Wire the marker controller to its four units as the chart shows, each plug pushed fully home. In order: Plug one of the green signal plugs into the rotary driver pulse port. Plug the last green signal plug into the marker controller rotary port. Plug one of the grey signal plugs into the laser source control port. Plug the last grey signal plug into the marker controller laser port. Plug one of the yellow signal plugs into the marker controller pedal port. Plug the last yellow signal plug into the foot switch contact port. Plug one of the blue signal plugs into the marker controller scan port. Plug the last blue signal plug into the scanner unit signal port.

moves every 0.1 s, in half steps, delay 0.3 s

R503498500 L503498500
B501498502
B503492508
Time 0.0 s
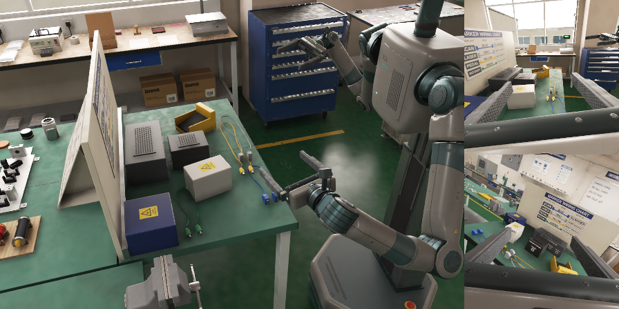C535 R557649645421507439440472575128e658705652 L531663475459507591590489541128e631702417

B505483516
B508473524
B511465531
B514457539
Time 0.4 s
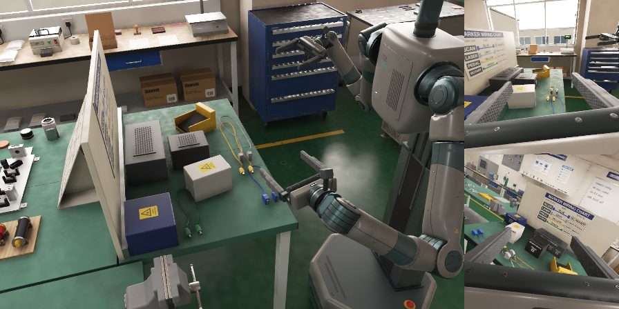C535 R555649645422507438439472574128e657705653 L532663474458507590590489543128e632702417

B516451545
B518445551
B521440555
B523436559
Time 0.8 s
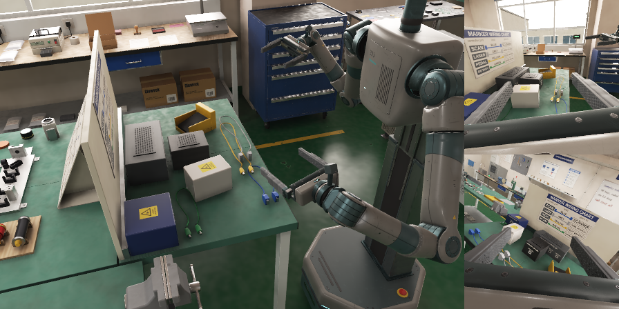C535 R538649650428507431432472568128e641705665 L532663477449507586585489551128e636702429

B524433562
B524432564
B524431564
B524432564
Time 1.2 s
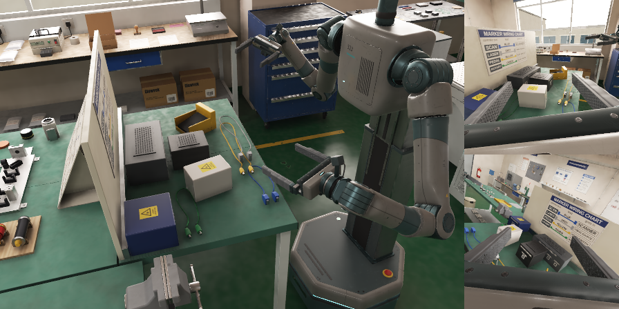C535 R513649652439507421423472557128e609705684 L531663480438507578577489563128e642702449

B523433562
B522436560
B521440556
B519445551
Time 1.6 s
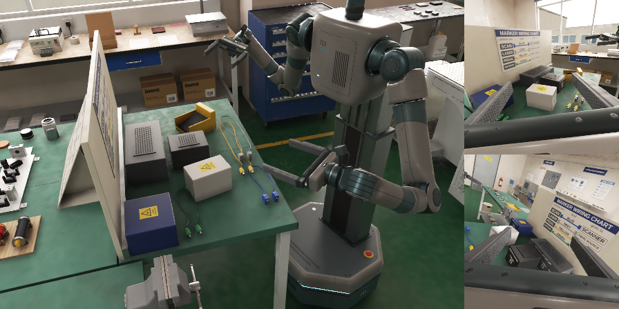C535 R476649650457507410413473540128e569705699 L529663485423507563562489577128e644702474

B516451545
B514458539
B511466532
B508474524
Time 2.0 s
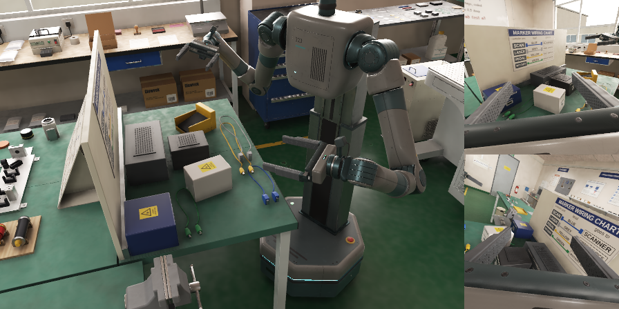C535 R451650644470507405408473527128e531705706 L527663488415507552551489585128e642702497

B505482516
B503491508
hold
hold
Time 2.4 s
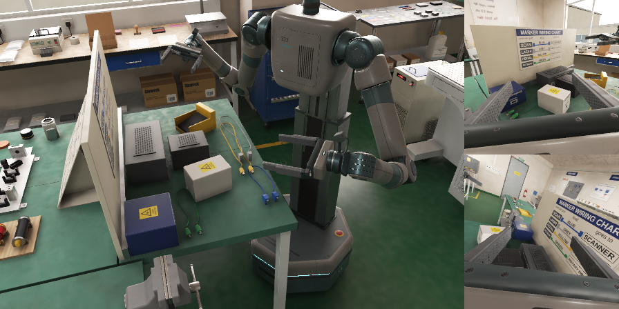C535 R434650637480507402405473518128e509705707 L526663490410507543542489590128e640702510

hold
hold
hold
L482504503504490495492
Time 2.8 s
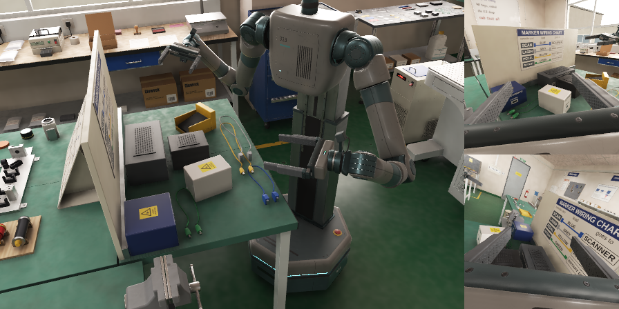C535 R434649636480507402405472517128e506705707 L526663490410507542541489590128e639702511

L463510502508480488482
L444516504512468484500
L435518504513464482489
L431518503514460481500
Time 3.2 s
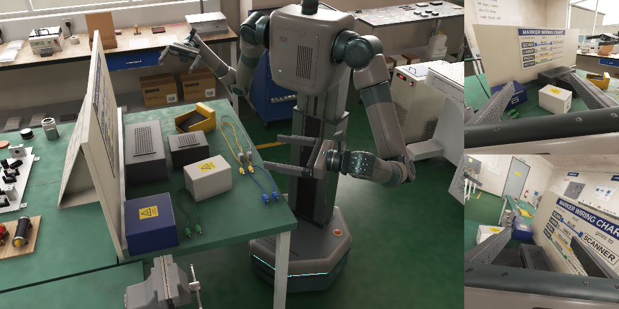C535 R433650636480507402405473517128e506705707 L524663490409508540539487591110e639702511

L431518503514460481490
L431518503514458481500
L431520503516458482490
L431520503516458482500
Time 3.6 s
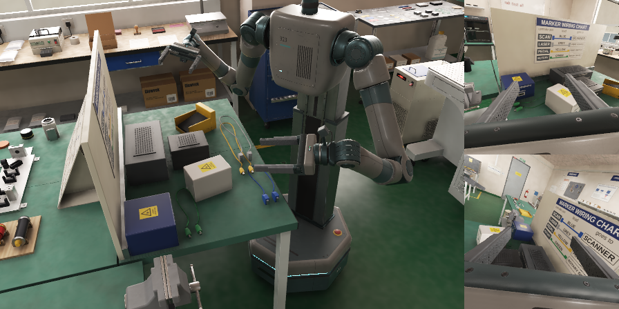C535 R433649636480507402405472517128e506705707 L513667490404516522518477596089e638704513

L432518502516460482490
L434520503514460481500
L435518502514458481489
L436520503516458479500
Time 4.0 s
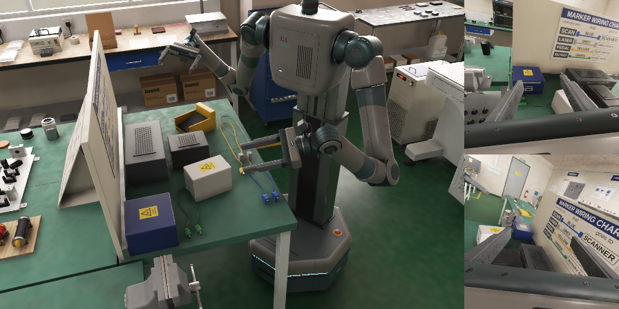C535 R433649636480507402405472517128e506705707 L503670491403524503495468595079e628708515

L439518503516460479490
L445518502514464481500
L449512506512468484500e418480487
L454508510509472487490e478438398
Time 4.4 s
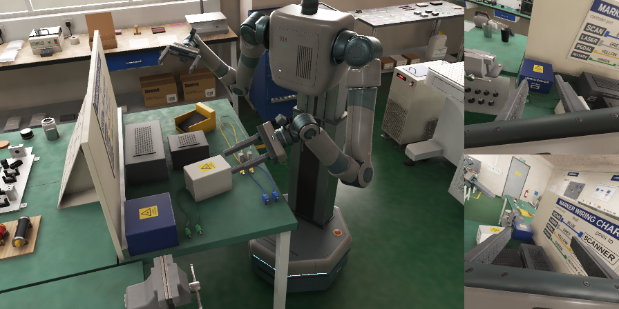C535 R433649636480507402405473517128e506705707 L491674491408535484470462587058e607712521

L454496516506480490500e516388317
L467502511507484492500e532342281
L486514495507484492500e533322295
L496524489508484491500e517344347
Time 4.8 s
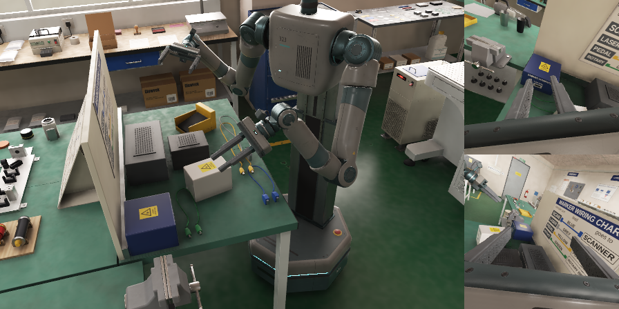C535 R433650636480507402405473517128e506705707 L480676493418547468448460575038e592709520

L495520490508486491500e493378401
L486514498509486489492e462414446
L469514499512478486500e422446483
L455518503513468482500e388470513
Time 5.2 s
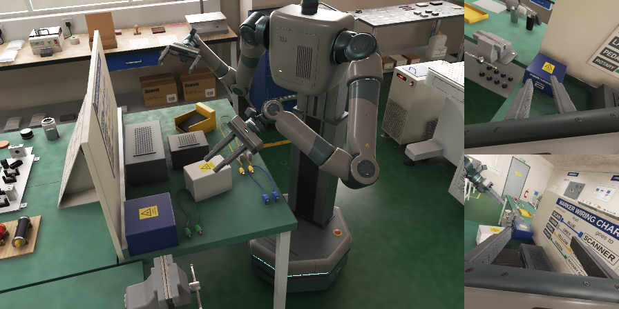C535 R433650636480507402405472517128e506705707 L476677492422550462440460569038e596684488

L444522507516462479500e367472527
L443522511516460479500e365460530
L443520511516460479500e370448530
L448520511514460481500e377442531
